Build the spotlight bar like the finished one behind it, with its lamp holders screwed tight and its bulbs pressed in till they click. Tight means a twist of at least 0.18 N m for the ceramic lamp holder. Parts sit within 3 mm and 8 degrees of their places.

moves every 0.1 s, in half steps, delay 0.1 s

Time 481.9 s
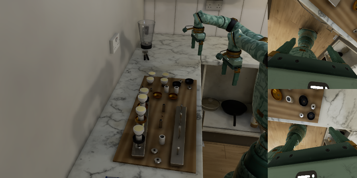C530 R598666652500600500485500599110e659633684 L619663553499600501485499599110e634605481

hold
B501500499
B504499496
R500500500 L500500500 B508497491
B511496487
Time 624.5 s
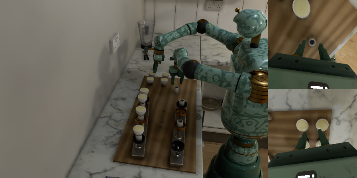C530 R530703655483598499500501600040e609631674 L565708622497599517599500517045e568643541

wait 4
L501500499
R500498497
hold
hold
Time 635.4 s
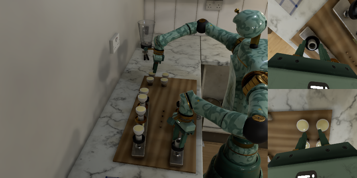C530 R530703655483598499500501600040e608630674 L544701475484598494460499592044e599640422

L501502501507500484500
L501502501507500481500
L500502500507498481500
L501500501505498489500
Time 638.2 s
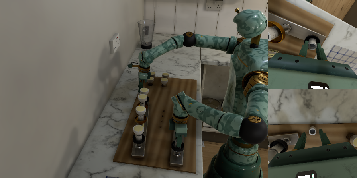C530 R505710604483598499500501600045e580638634 L545702476499600500486500401028e596642424

L497502497500604500500
L497502497500602500500
L499502499499596501500
L499502499499560501500
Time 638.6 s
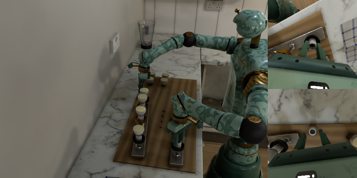C530 R505710604483598499500501600045e580638634 L545702476499600500420499440028e596642424

hold
hold
hold
R499518499
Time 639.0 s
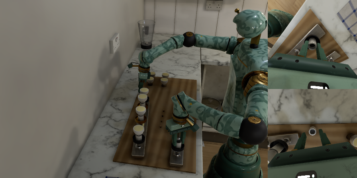C530 R505710604483598499500501600045e580638634 L545702476499600500407499464028e596643424

R499536499
R500536500
R500526500
R500514500
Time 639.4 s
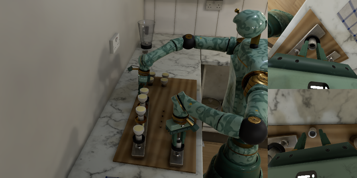C530 R505715604483599499500501600045e579642633 L545702476499600500407499464028e596643424

R500506500
hold
hold
R501500499500500500460
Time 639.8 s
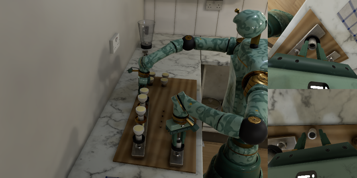C530 R505718604483598498500501600045e579644633 L545702476499600500407499464028e596643424

R500502500500500500460
R500502500500500500467
hold
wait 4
R500478500501496499500 L499502499501456501512
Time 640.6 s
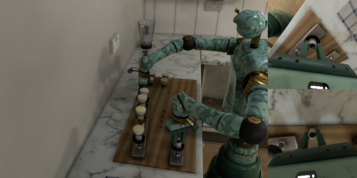C530 R505718604483598498500502600028e579644633 L545702476499600500407499463028e596643424

R501450499501490499500e504466504 L499500499501412501500
R505426491500482500500e506452511 L500502500500396500500
R512414484500476500500e509450514 L501498501500396500500e499492501
R521412473500472500500e509452511 L501496501499396501500
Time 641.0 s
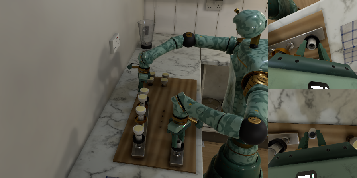C530 R506708603483599498492501600028e580637634 L544703475499600500438500421040e596643424

R529414461500470500500e512448508 L501498499499396501500
R537424447500470500500 L501500499500398500500
R544436434500470500500 L500500500500398500500
R551454424499468499500 L501500501500398500500
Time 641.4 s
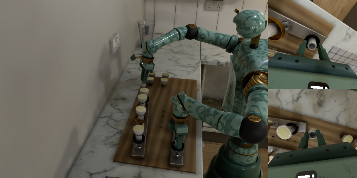C530 R512690595483598494470500595028e583626636 L544702475499600500513500401040e596642424

R555468420499468499500 L503498500500398500500
R557474417500470500500 L501498499501396501500
R559480415500470500500 L500500500501396501500
R557482417499470499500 L501500501500398500500e497494500
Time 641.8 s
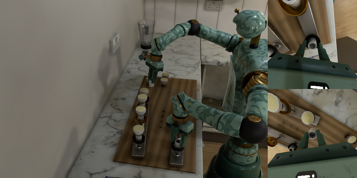C530 R524682578485598491448500586028e584620634 L544702475498600500579501439040e596642423

R557482417499470499500 L501498501500398500500
R557482417500470500500 L500498500500398500500
R559482415500470500500 L501500499500398500500
R557482417499470499500e499484455 L501500499500396500500
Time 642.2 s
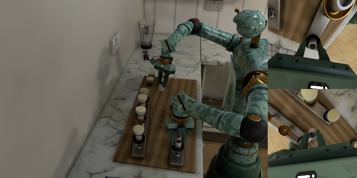C530 R537678559488598488430500571028e583616627 L544702476498600500599502513040e596641424

R557486417499470499500 L501500501500396500500
R557494417500470500500 L501498501501398499500
R556504421500470500500 L500498500501398499500
R547518434500474500500 L500500500500396500500
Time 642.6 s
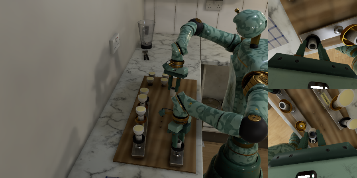C530 R550676541492599485415501553028e583614616 L544702476499600500560501580040e596641424

R533528454500480500500 L501500501500398500500
R518530476499486499500e497512486 L501500501500398500500e501486501
R508526491499490499500e494518497 L501498501500404500500
R504518498500494500500 L500498500500440500500e500494500
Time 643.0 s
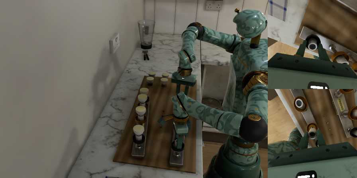C530 R558681530495599484408501539028e582617608 L544702475499600500485500599040e596640424

R503510500 L500500500500480500500
R500502500
L503500500
hold
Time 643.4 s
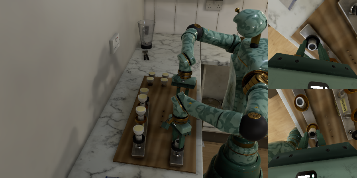C530 R558684530495599484407501536028e581619608 L544702475499600500460499591040e596639424

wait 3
R501500501
hold
hold
R501498501
hold
R501502501499498501500
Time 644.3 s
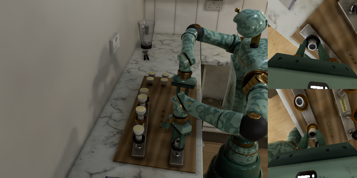C530 R558684530495599484407501536028e581619608 L544702475499600500460499592040e596639424

R503516500
R503528500
R503532500
R503528500
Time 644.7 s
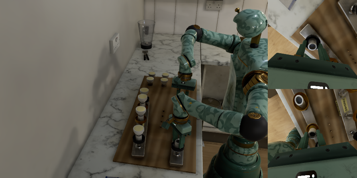C530 R558688530495598483406501535028e580621609 L544702475499600500460499592040e596639424

R501524499
R501522501
R501520501
R500520500
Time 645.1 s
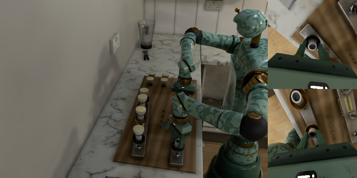C530 R558693530495598483406501535028e579624609 L544702475499600500460499592040e596639424

hold
R501518499
hold
hold
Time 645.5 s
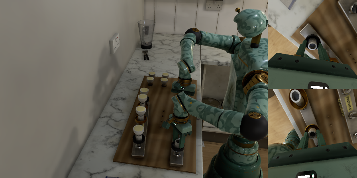C530 R558694530494598483407501536028e579625609 L544702476498600500460499592040e596639424

hold
R501510499
R501502499
hold
hold
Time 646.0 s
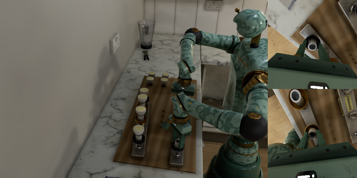C530 R558694530495598483406501535028e579625609 L544702475499600500460499592040e596639424

R500502500
R499502501
R500502503
R500504500
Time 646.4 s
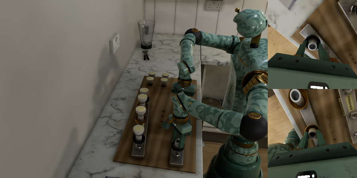C530 R558695530495598483406501535028e579625608 L544702475499600500460499592040e596639424

R500506500
R500504500
R500504503
R500506500
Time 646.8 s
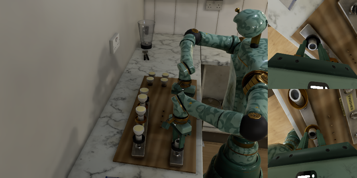C530 R559696530495598483406501535028e579626608 L544702475499600500460499592040e596639424

R499508501
hold
R501508501500500500500
hold
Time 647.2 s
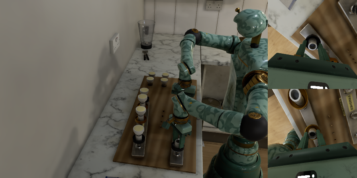C530 R559696530494598483406501535028e579626608 L544702475499600500460499592040e596639424

R500506500
R500506500501500501500
hold
R500500500500500500500
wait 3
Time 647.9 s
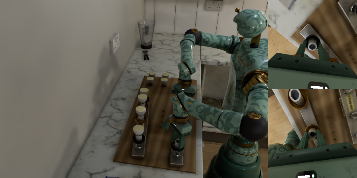C530 R559696530494598483406500535028e579626609 L544702475499600500460499592040e596639424

hold
R500500500500500500516 L500500500500544500485
R500498500501500499500 L500500500500588500500
R500500500508500497500 L501500499500602500500
R501502501517498494500 L501500499500602500500
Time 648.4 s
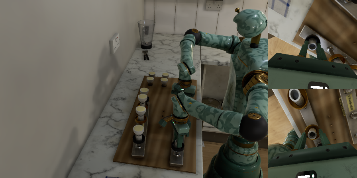C530 R558696530495599484406501535044e579626608 L544702476499600500492500600028e596639424

R501502501521498492500 L501500499500602500500
R501502501521492492496 L501500499500602500500
R500500500513456495500 L500500497499604501500
R500500500504418498500 L500500497499604501500
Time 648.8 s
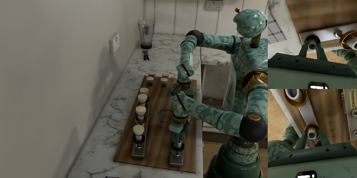C530 R558696530500600498405501532040e580625600 L544702476499600500565501576028e596641424

R499500501501402501500 L500500497499602501500e499496499
R500502500501398501500 L500498497499602501500
R500502500500396500500 L498498496499602501500
R500500500500396500500 L498498496499602501500
